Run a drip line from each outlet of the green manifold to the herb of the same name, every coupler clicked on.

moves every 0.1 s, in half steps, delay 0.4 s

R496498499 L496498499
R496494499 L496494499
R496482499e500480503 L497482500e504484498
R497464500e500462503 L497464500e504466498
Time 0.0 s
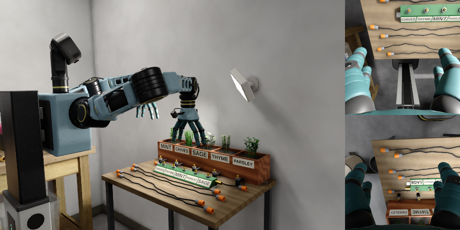C506 R514558506500600500429500570112t519434631i519566631m481566631r481434631e483503436 L462545609500600500571500430112t519566631i519434631m481434631r481566631e387503608

R497444500e500446503 L497446500e503450497
R496430499e499438504 L496432499e504442495
R496432499e500438503 L496434499e504442495
R496434499e500438503 L496436499e503442497
R497442500e500438503 L496442499e504444498
R497442500e500440503 L497442500e504444498
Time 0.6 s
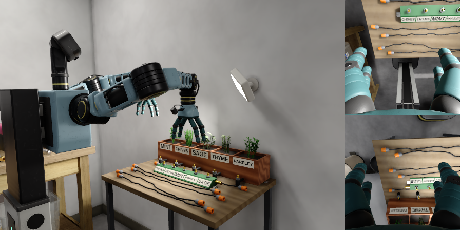C506 R514554506500600500429500570112t519434631i519566631m481566631r481434631e483498436 L463540609500600500571500430112t519566631i519434631m481434631r481566631e387499607

R497446500e500440503 L497446500e503446500
R496456499e502446501 L496456499e500450503
R496472499
hold
L496496502
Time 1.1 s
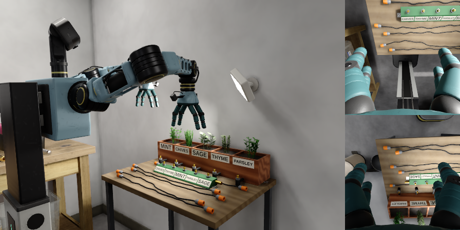C506 R514540506500600500429500570112t519434631i519566631m481566631r481434631e482484436 L463526609500600500571500430112t519566631i519434631m481434631r481566631e387485607

hold
hold
hold
hold
B502498500
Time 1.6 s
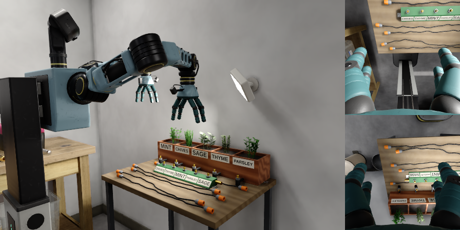C506 R514536506500600500429500570112t519434631i519566631m481566631r481434631e483480436 L462522609500600500571500430112t519566631i519434631m481434631r481566631e387481608

B510491501
B520480503
B530470504
B537463505
B542459505
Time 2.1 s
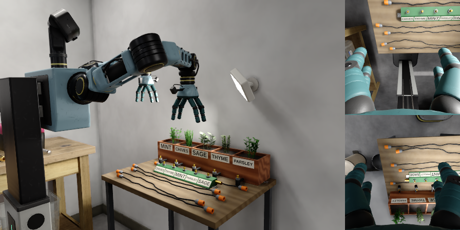C506 R515535506500600500429500570112t519434631i519566631m481566631r481434631e483480436 L463522609500600500571500430112t519566631i519434631m481434631r481566631e387481608

B544457505
B543459505
B538463505
L487496500 B531469504
B522478503
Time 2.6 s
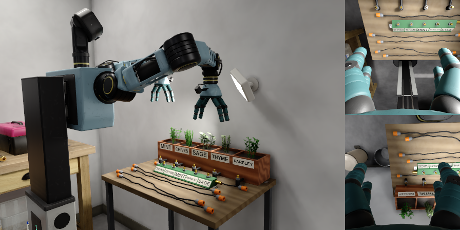C506 R541536509499600500428500569112t519434631i519566631m481566631r481434631e507480439 L488522611500600500572500431112t519566631i519434631m481434631r481566631e409481608

B512488502
hold
R488494498
hold
hold
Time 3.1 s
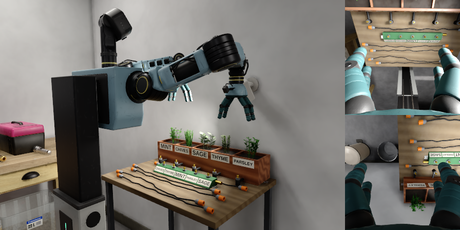C506 R565536512499600500427500568112t519434631i519566631m481566631r481434631e533480441 L510522613499600500573500432112t519566631i519434631m481434631r481566631e432481610

hold
hold
hold
hold
hold
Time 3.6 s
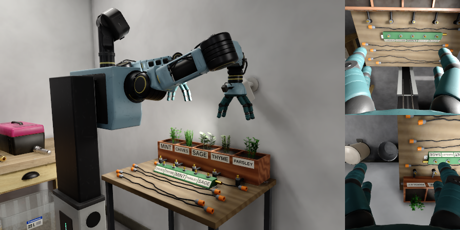C506 R564535512500600500427500568112t519434631i519566631m481566631r481434631e535480441 L508522613500600500573500432112t519566631i519434631m481434631r481566631e433481609

R496504499504502498500t500512500i500488500m500488500r500512500 L490506502495492496500t500488500i500512500m500512500r500488500
R502512501507506498500 L491514505492482494500
R503524505511512496500t500511500i500489500m500489500r500511500 L486526511486470486500t500489500i500511500m500511500r500489500
R502530507515518494500t500510499i500490499m500490499r500510499 L479534516481460479500t500489499i500510499m500510499r500489499
R501540508518524494500t500511500i500490500m500490500r500510500 L470542522474450471500t500489500i500511500m500511500r500489500
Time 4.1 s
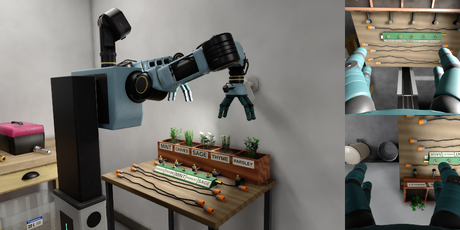C506 R564536512500600500427500568112t519435631i519565631m481565631r481435631e535480441 L509522613500600500573500432112t519566631i519434631m481434631r481566631e433481609

R501544511521528494500t500511500i500489500m500489500r500511500 L464548522468442466500t500489500i500511500m500511500r500489500
R503550513519532495500t500512500i500489500m500489500r500511500e501568480 L464550522462438461500t500488500i500512500m500512500r500488500
R505552517518534497500t500511500i500489500m500489500r500511500e500552487 L465552521460438457500t500488500i500511500m500511500r500489500
R505552517517536498500t500512500i500489500m500489500r500511500 L466552519458440456500t500488500i500511500m500511500r500489500
R505552517514536499500t500512500i500489500m500489500r500511500 L466552519458442456500t500488500i500512500m500512500r500488500
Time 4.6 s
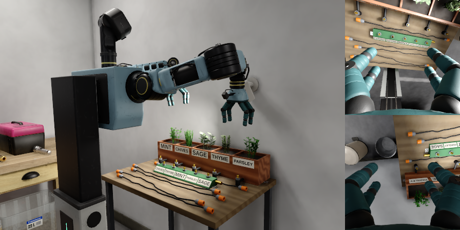C506 R566541513503600509434495575077t519454631i519548631m481548631r481452631e535487438 L507528615513599490586483452077t519546631i519452631m481452631r481547631e425485616

R505550517513536500500t500507500i500488500m500488500r500512500 L466550519456442456500t500489500i500512500m500512500r500488500
R505550517510538500500t500506500i500495500m500495500r500505500 L466550519454444458500t500495500i500512500m500512500r500488500
R505552517509538502500i500494500m500494500r500506500e510574510 L466550519454444458500t500496500i500506500m500506500r500494500
R507552516507540501500t500504499i500494499m500494499r500506499e507588513 L468552518453444459500i500502499m500502499r500498499
R508550519504540501500t500511497i500483495m500483495r500517495e506592521 L469552516450444460500t500493499i500508498m500508498r500492498
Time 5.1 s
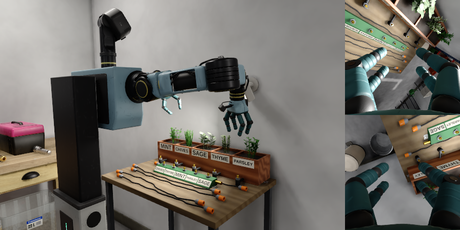C506 R567552517508598519454487588044t519472631i519532632m481532632r481468632e535496435 L501538619548585478587451499043t519528631i519469631m481469631r481531631e401496625

R506550518502540501500t500501500i500498500m500498500r500502500e505588525 L469552516449442461500t500499500i500502500m500502500r500498500
R506548521500540500500t500497501e505584532 L471552517449442464500
R505548522498538499500 L471554517450442467500
R505548522497538500500 L472554516450440467500
R505548522496538499500 L473556514450440470500
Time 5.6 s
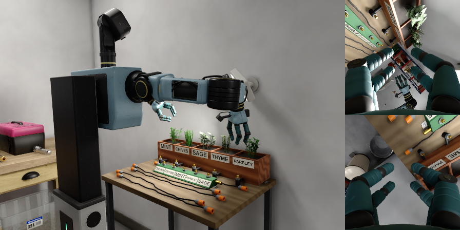C506 R569562521512597521479481596021t519481630i519519630m481519630r481481630e536510437 L496548623578559479561437548024t519520631i519479630m481479630r481521630e379508624

R505548522494540498500 L473554514449438471500
R505546522494540498500 L473554514449438474500
R505546522493538497500 L473556517452434477500
R505546522491538495500 L473558517452434479500
R504544524489538494500 L473560517455432482500e527532504
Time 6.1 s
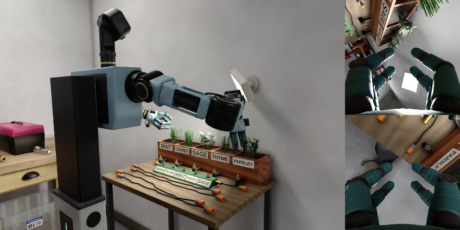C506 R571572525517597516506483598031t519476631i519523631m481523631r481477631e537525443 L491559627594535498520451585026t519521631i519479631m481479631r481521631e368513620

R504544524488538493500 L473562517457430483500e535538505
R504544524488536493500 L475560515459428484500e545542505
R504544524486536491500 L475560515461426484500
R504542524486536491500 L477558515463424485500
R504542524486536489500 L479560514466424485500
